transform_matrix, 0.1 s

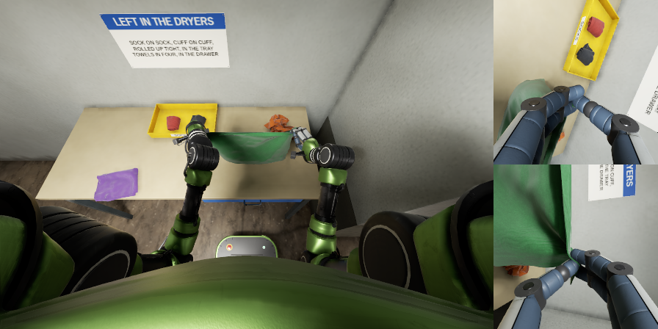R 542 -203 1191, 90 33 -27, 25 9 96, 0, tips 0 -3 145, 12 2 147, -12 3 147. L 543 190 1193, 61 22 -76, 72 26 64, 0, tips 0 4 145, 12 1 146, -12 -4 148. Base. Head 0 63. Camera 98 -10 1784, 45 0 -89, 0 -100 -1
right matrix: -0.346 0.250 0.904 0.542 0.938 0.089 0.334 -0.203 0.003 0.964 -0.265 1.191; gripper: 0.000; thumb: 0.000 -0.003 0.145; index: 0.012 0.002 0.147; middle: -0.012 0.003 0.147
left matrix: -0.339 0.720 0.606 0.543 0.941 0.256 0.222 0.190 0.004 0.645 -0.764 1.193; gripper: 0.000; thumb: 0.000 0.004 0.145; index: 0.012 0.001 0.146; middle: -0.012 -0.004 0.148
base: 0.000 0.000 0.000
head: 0.000 1.100

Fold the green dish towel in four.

right matrix: -0.344 0.250 0.905 0.541 0.939 0.093 0.331 -0.200 -0.001 0.964 -0.267 1.193; thumb: 0.000 0.021 0.131; index: 0.012 -0.016 0.137; middle: -0.012 -0.016 0.137
left matrix: -0.342 0.719 0.605 0.542 0.940 0.260 0.223 0.196 0.003 0.645 -0.764 1.193; thumb: 0.000 -0.019 0.132; index: 0.012 0.017 0.137; middle: -0.012 0.018 0.136
base: -0.006 0.032 0.000
head: 0.001 1.099
